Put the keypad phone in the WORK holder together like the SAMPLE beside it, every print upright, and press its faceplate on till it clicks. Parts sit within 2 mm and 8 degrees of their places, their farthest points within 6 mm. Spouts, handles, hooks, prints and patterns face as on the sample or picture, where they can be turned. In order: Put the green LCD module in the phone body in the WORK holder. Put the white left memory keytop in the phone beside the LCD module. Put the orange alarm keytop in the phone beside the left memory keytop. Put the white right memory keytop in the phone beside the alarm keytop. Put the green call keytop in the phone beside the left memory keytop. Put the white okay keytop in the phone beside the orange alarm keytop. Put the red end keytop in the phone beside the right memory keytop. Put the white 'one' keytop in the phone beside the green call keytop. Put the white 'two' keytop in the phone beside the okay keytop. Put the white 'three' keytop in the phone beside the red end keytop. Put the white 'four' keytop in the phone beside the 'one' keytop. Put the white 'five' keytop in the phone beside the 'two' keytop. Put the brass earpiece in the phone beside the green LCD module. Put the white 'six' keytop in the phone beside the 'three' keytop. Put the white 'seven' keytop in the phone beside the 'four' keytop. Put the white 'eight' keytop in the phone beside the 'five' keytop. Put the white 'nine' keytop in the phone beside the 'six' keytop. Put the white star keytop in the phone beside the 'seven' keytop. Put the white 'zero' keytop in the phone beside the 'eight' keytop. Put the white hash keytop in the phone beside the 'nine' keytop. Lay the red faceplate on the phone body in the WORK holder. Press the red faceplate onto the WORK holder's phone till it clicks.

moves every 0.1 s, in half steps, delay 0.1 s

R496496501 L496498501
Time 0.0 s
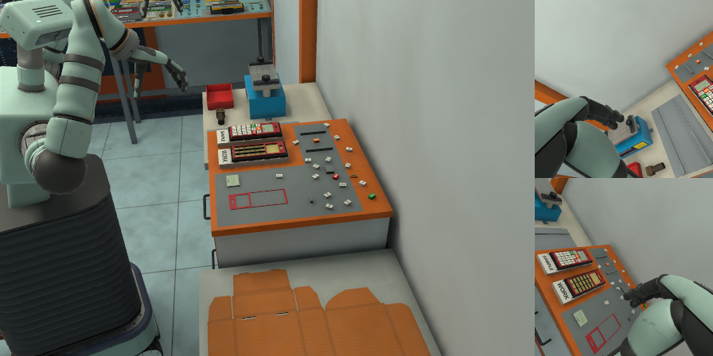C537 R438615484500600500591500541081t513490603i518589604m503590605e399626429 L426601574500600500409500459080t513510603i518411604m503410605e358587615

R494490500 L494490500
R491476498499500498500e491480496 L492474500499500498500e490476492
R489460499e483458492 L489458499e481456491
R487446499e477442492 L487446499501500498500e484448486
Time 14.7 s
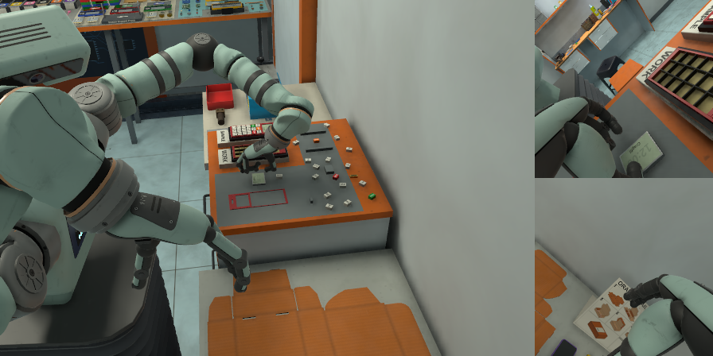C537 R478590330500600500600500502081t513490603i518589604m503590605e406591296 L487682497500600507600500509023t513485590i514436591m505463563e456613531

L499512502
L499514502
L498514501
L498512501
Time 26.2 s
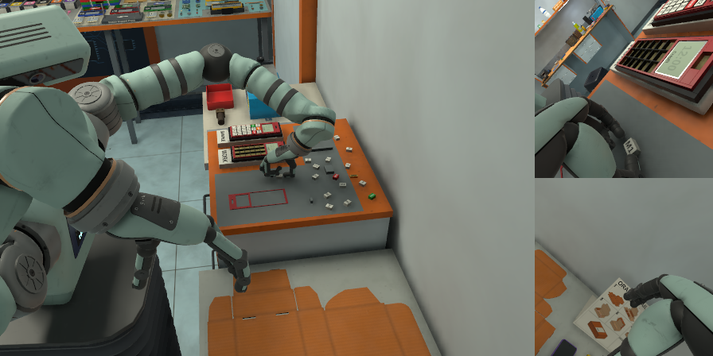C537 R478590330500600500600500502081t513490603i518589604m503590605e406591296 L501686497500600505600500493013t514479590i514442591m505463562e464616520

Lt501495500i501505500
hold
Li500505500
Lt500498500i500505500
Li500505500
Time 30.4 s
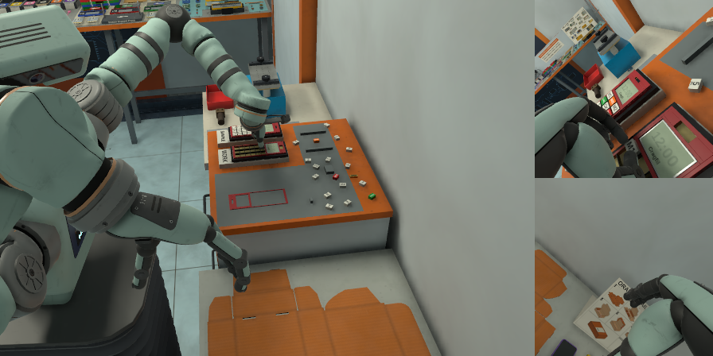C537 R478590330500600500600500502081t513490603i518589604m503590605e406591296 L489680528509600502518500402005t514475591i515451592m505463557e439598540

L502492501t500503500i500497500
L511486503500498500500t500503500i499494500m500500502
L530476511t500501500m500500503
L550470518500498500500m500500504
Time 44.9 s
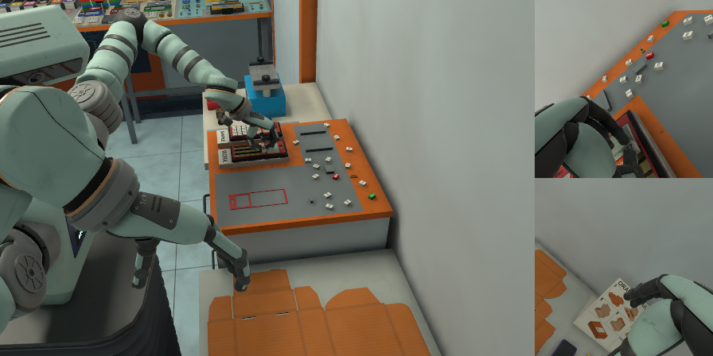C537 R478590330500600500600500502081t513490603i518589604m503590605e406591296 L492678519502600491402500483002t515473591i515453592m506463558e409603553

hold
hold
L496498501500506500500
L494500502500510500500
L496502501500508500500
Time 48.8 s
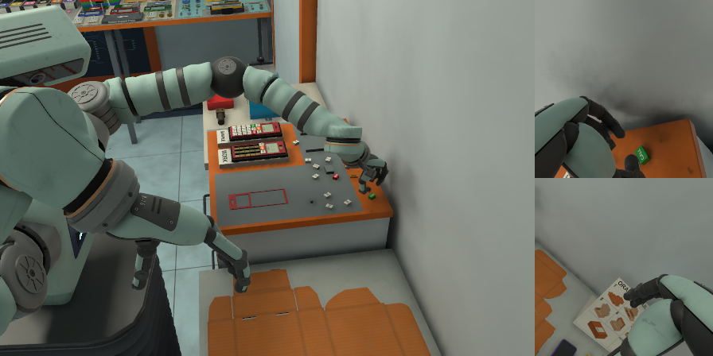C537 R478590329500600500600500502081t513490603i518589604m503590605e406591296 L557681476503600496425500434013t514479591i514442592m506464562e474614496

L498514501
L498514499500498500500
L498512499
L496508501
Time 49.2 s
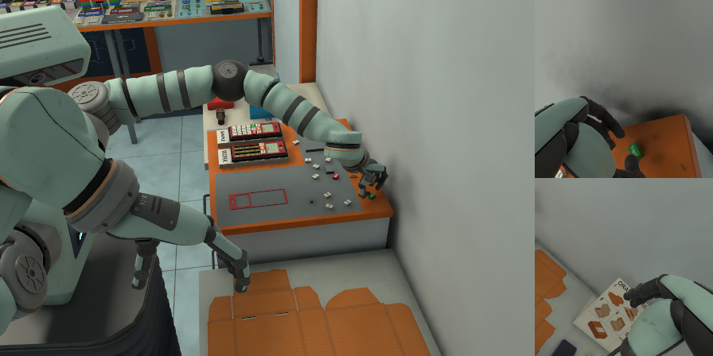C537 R478590330500600500600500502081t513490603i518589604m503590605e406591296 L557685476503600496425500433013t514479591i514442592m506464562e475616495

L497502503
hold
hold
hold
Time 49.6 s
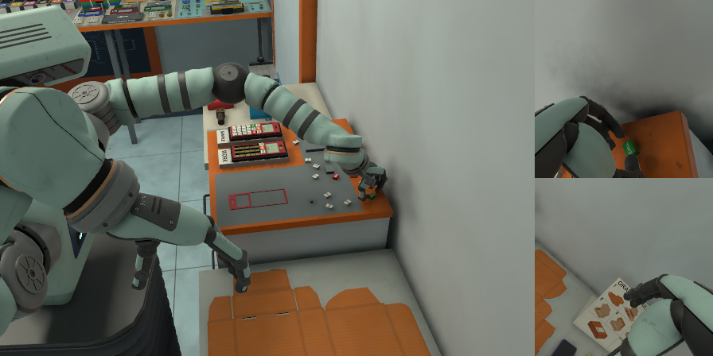C537 R478590330500600500600500502081t513490603i518589604m503590605e406591296 L557686476503600496426500433013t514479591i514442592m506464562e475617495

hold
hold
L497498503
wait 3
Lt501495500i501505500
hold
Li500505500
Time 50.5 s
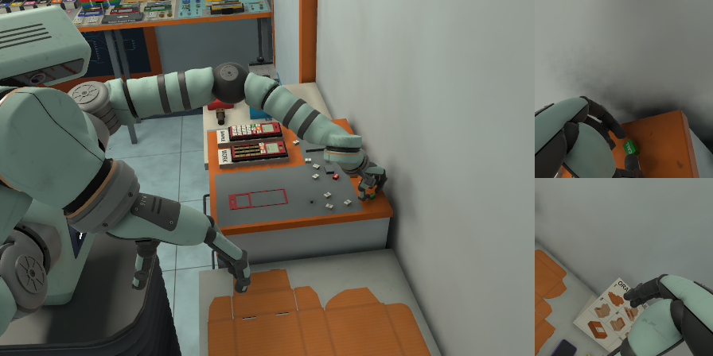C537 R478590329500600500600500502081t513490603i518589604m503590605e406591296 L557686476503600496426500433010t514477591i515444592m506464562e475617495

Li500505500
Lt500499500i500505500
Lt500499500i501505500
Lt500502499i500501499
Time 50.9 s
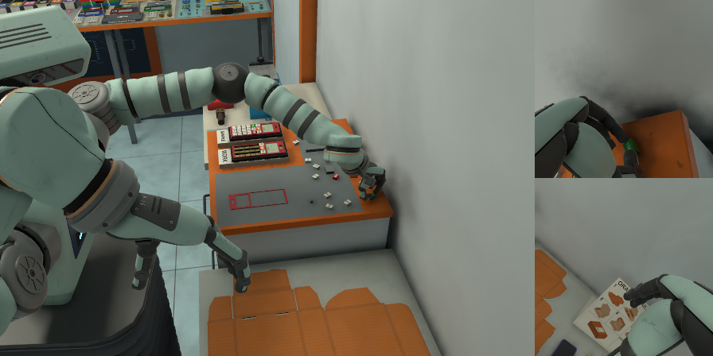C537 R478590329500600500600500502081t513490603i518589604m503590605e406591296 L557686476503600496426500433005t515474591i515450592m506464562e475617495

Lt500499499i500502499m500500499
L497496503500498500500m500500497
L493492506500496500500i500502499
L483482513499484498500t500498499i500503499m500500497
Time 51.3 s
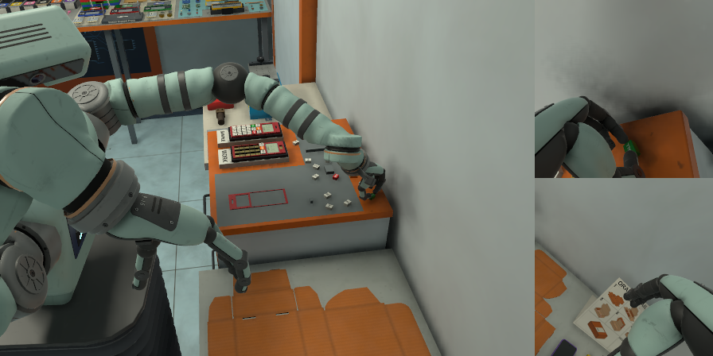C537 R478590329500600500600500502081t513490603i518589604m503590605e406591296 L557686476503600496426500432005t515475590i515451592m506463561e475617495

L470470520499468498500t500497499m500500498
L456460530500452500500m500500498
L444452540500436500500
L439456543500428500500
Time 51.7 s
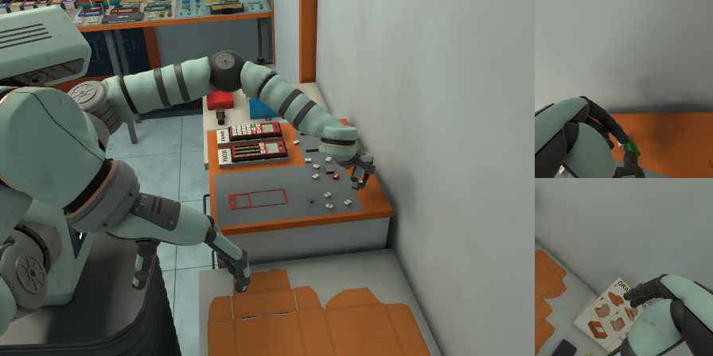C537 R478590329500600500600500502081t513490603i518589604m503590605e406591296 L550679481506600497448500414005t515475591i515451592m506463558e474611497

L436468546501426502500
L436480548501424502500
L436490548500424500500
L436496546500424500500
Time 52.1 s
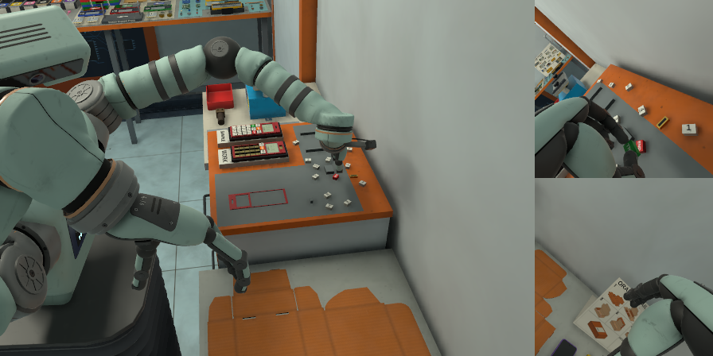C537 R478590329500600500600500502081t513490603i518589604m503590605e406591296 L537674491507600500502500400005t514475591i515451592m506463558e472604499

L436498546501424502500
L436498546501424502500
L434498546500424500500
L434498548500424500500
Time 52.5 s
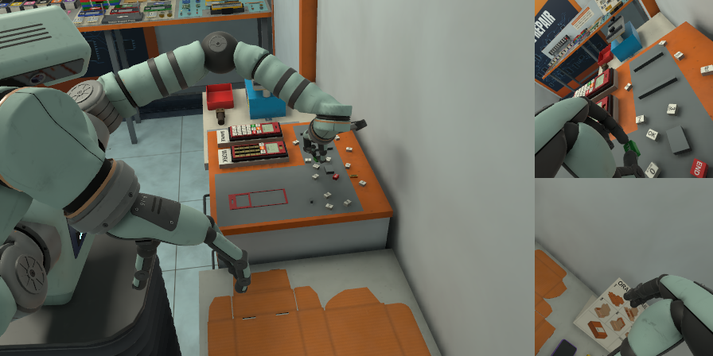C537 R478590329500600500600500502081t513490603i518589604m503590605e406591296 L523673500507600504556500417005t514475591i515451592m506463558e470602504

L436498548501424502500
L436500548499424502500
L436500546498424501500
L436498546500424500500
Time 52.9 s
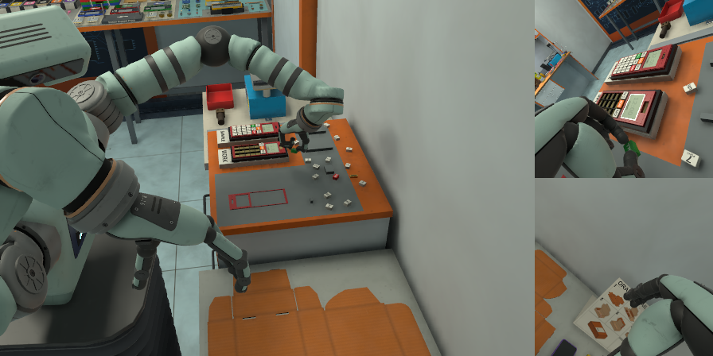C537 R478590330500600500600500502081t513490603i518589604m503590605e406591296 L509674510504600506592499461005t514475591i515451592m506463558e465603515

L436498546501424502500
L438498545501424502500
L439498545501424502500
L445498541500426500500
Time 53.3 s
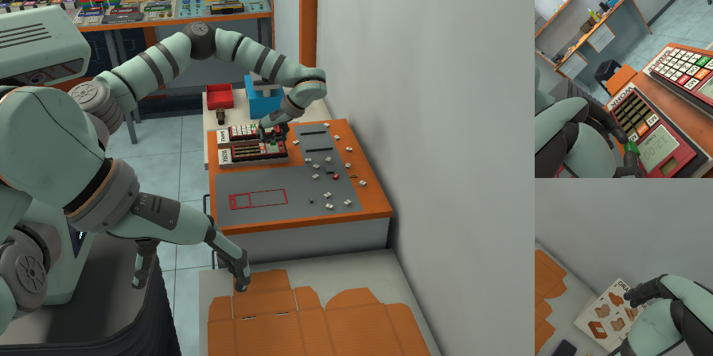C537 R478590330500600500600500502081t513490603i518589604m503590605e406591296 L496673520499600508598499518005t514475591i515451592m506463558e455605530

L455498533500426500500
L468498521499426502500
L484498510499426502500
L493498506500426500500
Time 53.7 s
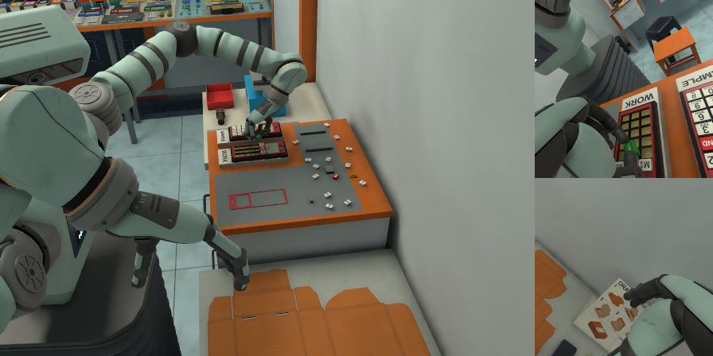C537 R478590330500600500600500502081t513490603i518589604m503590605e406591296 L487674526495600506573500568005t514475591i515451592m506463558e442608542

L497498503500426500500
L498498501500426500500
L498500501500426500500
L498506501500432500500
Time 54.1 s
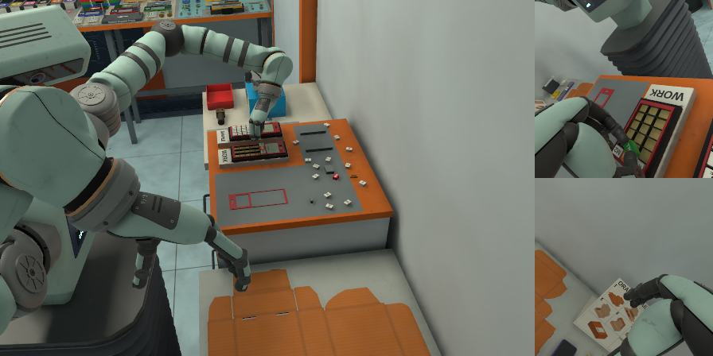C537 R478590330500600500600500502081t513490603i518589604m503590605e406591296 L487674527492600503525499597005t514475591i515451592m506463558e432610548

L498514501500444500500
L498514499498460501500
L498510499498478501500
L498506499500492500500
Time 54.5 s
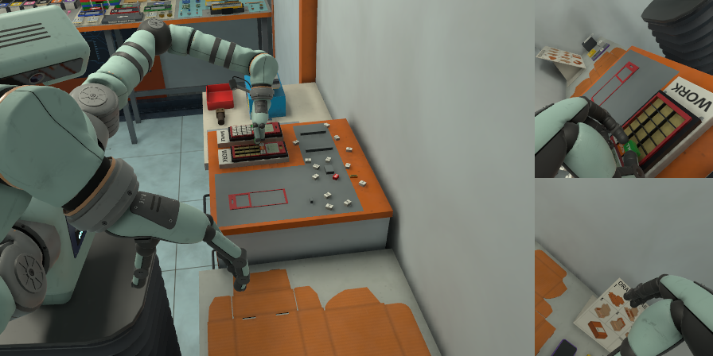C537 R478590330500600500600500502081t513490603i518589604m503590605e406591296 L487677527491600499488500599005t514475591i515451592m506463558e423610551

hold
hold
L498496501
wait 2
L498500499500496500500
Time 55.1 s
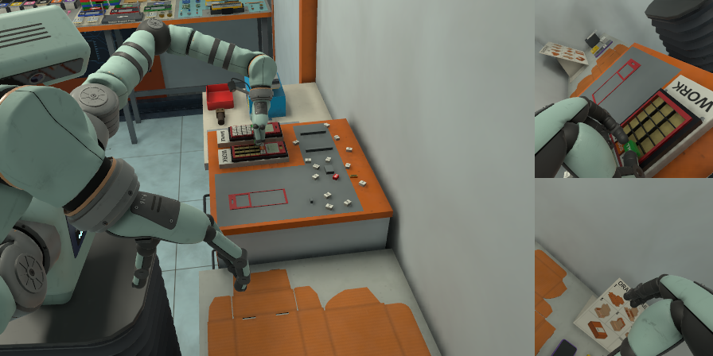C537 R478590330500600500600500502081t513490603i518589604m503590605e406591296 L487678527491600499486500599005t514475591i515451592m506463558e422610551

L498502499
L498502499
L498504499
L498506501
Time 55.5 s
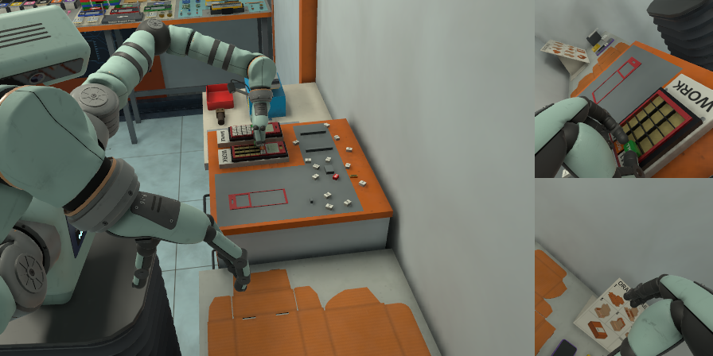C537 R478590330500600500600500502081t513490603i518589604m503590605e406591296 L487679527491600499484500599005t514475591i515451592m506463558e422610552

L498504501
L498504501
hold
hold
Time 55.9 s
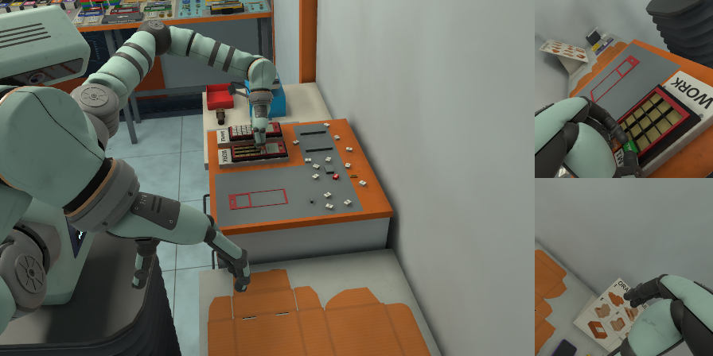C537 R478590330500600500600500502081t513490603i518589604m503590605e406591296 L487680527491600499484500599005t514475591i515451592m506463558e423610552

hold
Lt500499499i500502499
L498496501t501500500i500501500
L498494501t500501500i500499500
L500494500t500502500i500498500
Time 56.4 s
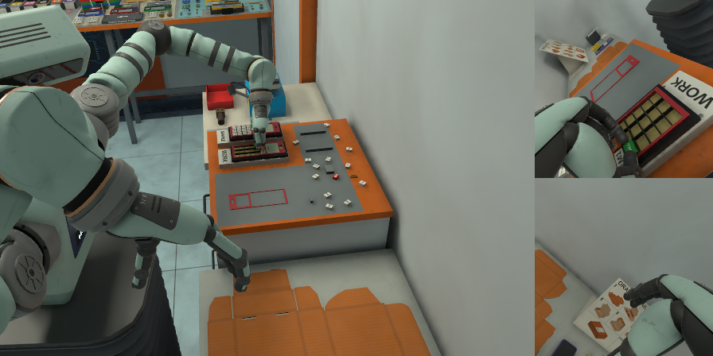C537 R478590330500600500600500502081t513490603i518589604m503590605e406591296 L487680527491600499484500599005t514475591i515450592m506463558e423610552

L503490497500498500500t499503500i499497500
L511484493499492498500i499494500m500500502
L531474484499480498500t500501500m500500503
L553468472501466498500t501499500i500497499m500500504
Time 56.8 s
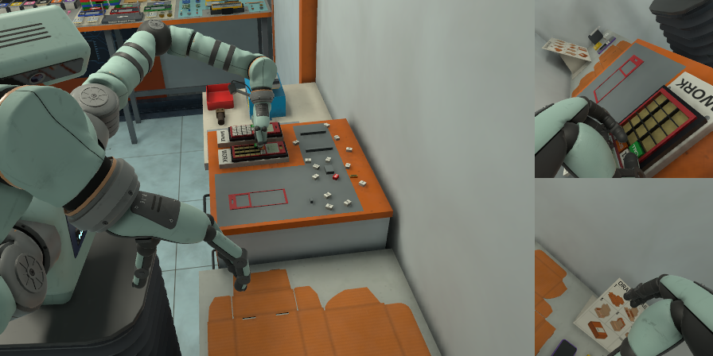C537 R478590330500600500600500502081t513490603i518589604m503590605e406591296 L488678526491600498481500598009t514477590i515447592m506463558e423610552

L577476461501452498500t500499500
L595488454501442498500t500499500
L603504450501438496500e556506477
L599516451501440496500e559504472
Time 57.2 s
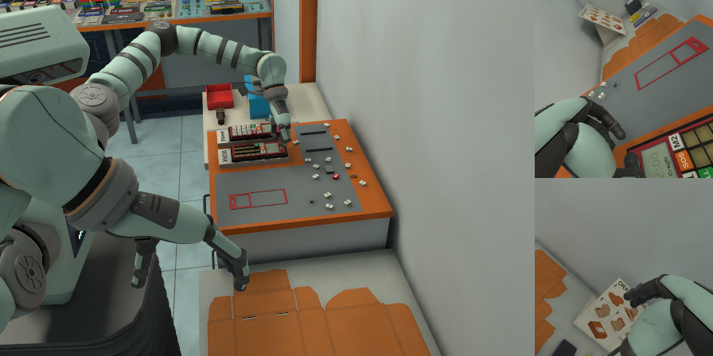C537 R478590330500600500600500502081t513490603i518589604m503590605e406591296 L505674518493600497450499586010t514477591i515444591m506464562e429611549

L584524459503448495500
L566526466503458495500
L538518480501474496500
L518508491501488498500m499500501
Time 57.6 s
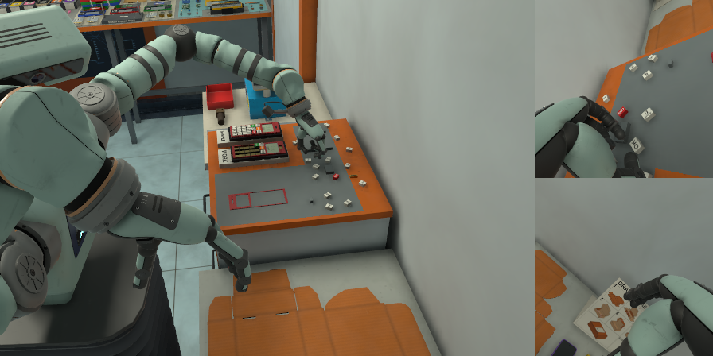C537 R478590330500600500600500502081t513490603i518589604m503590605e406591296 L524679509496600496421499561010t514476591i515444591m506463562e441612543

L505504497
L500500500499498498500
hold
hold
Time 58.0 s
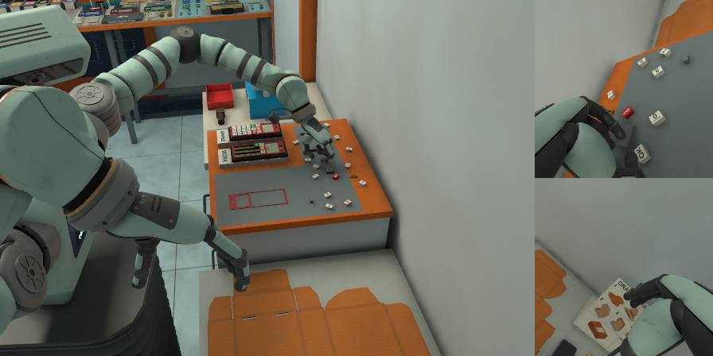C537 R478590330500600500600500502081t513490603i518589604m503590605e406591296 L527681508497600496417500556010t514476591i515444591m505464562e443612542

L498504499
L498510499
L498514499
L498514499
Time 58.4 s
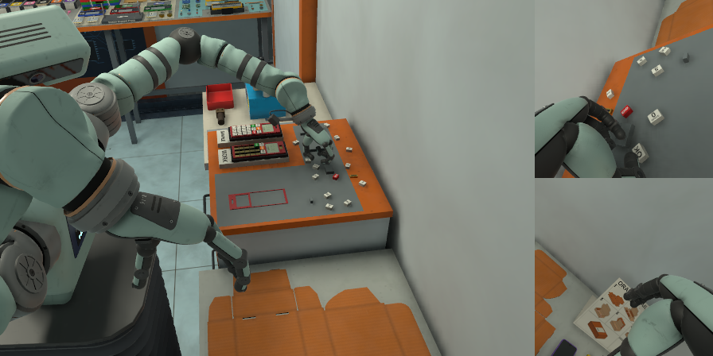C537 R478590330500600500600500502081t513490603i518589604m503590605e406591296 L527682508497600495417500556010t514476591i515444591m505464563e444613542

L498512499
L498508499
hold
L498498501
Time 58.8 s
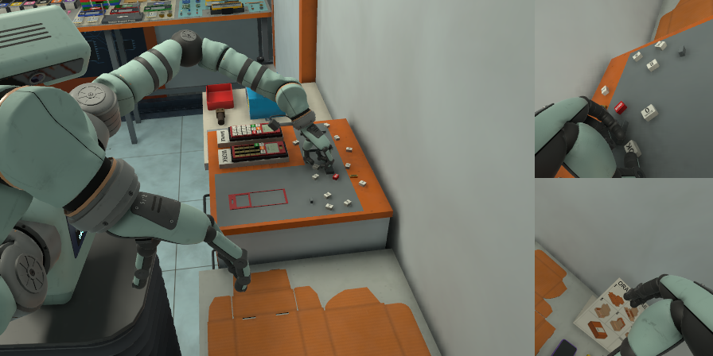C537 R478590330500600500600500502081t513490603i518589604m503590605e406591296 L527686508497600495417500556010t514476591i515444591m505464563e444614542

L498498501
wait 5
L498498499
hold
hold
Lt500498500i500502500
Lt500496500i500505500
Lt500496500
Lt500497500i500505500
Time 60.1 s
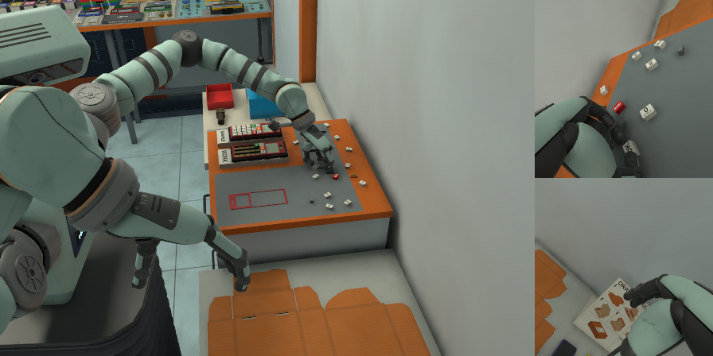C537 R478590330500600500600500502081t513490603i518589604m503590605e406591296 L527686507497600495417500556008t514475591i515446591m505464562e444615542

Lt500498500i500505500
Lt500502499i500501499
L496496501t500500499i500502499m500500498
L492494502500502500500m501500497
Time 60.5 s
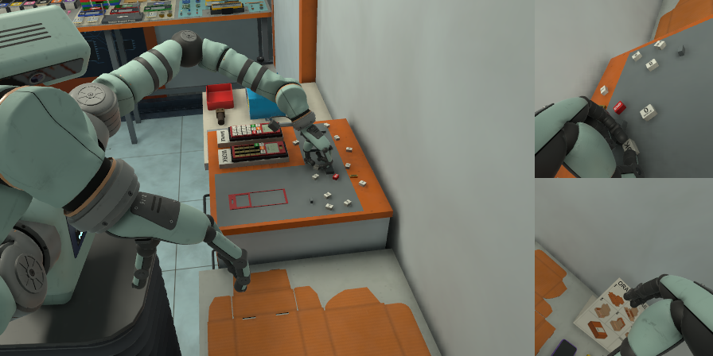C537 R478590330500600500600500502081t513490603i518589604m503590605e406591296 L527686507497600495417500556004t514474591i515449592m505464562e444614542

L486488504500506500500t500498499i500502499
L466474511500520500500m500500497
L444462521499534502500i500503499
L419454530499548502500
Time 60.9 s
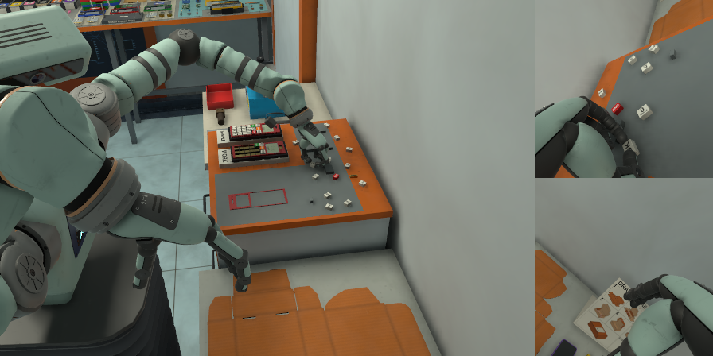C537 R478590330500600500600500502081t513490603i518589604m503590605e406591296 L523684509497600496421500562005t514474590i515450591m506464559e441613543

L400454537499560502500
L392466539497566503500
L396480538497566505500
L413498531497556505500
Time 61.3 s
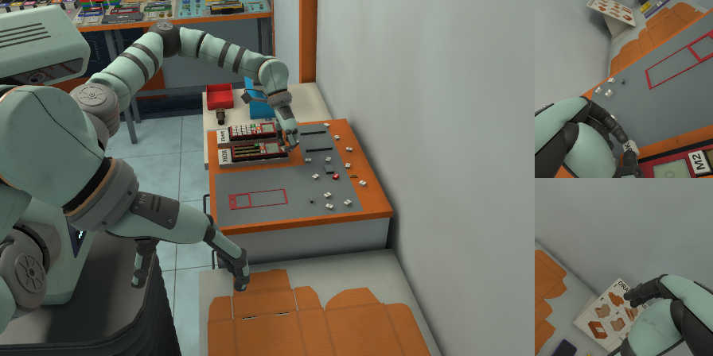C537 R478590330500600500600500502081t513490603i518589604m503590605e406591296 L503675516495600497453500589005t514474590i515450592m505464558e428610550

L432514524497542505500
L457514516499526504500
L477510508501514504500
hold
